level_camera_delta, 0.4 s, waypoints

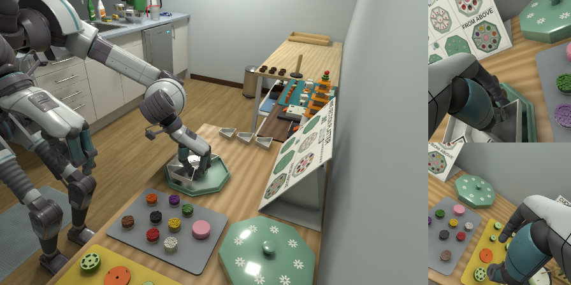R -280 363 450, 0 100 0, 92 0 -40, 28, tips 21 25 153, 22 91 155, 9 54 93. L -40 580 695, -1 100 0, -100 -2 6, 0, tips 21 -48 153, 35 -65 154, 9 -67 154. Base. Camera 647, 3 55 84, 100 -5 0

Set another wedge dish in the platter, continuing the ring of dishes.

R500500500500500500501t500500500i499500500m500500500 L501515500501494500500t503474489i496513495m499511494 B501500500
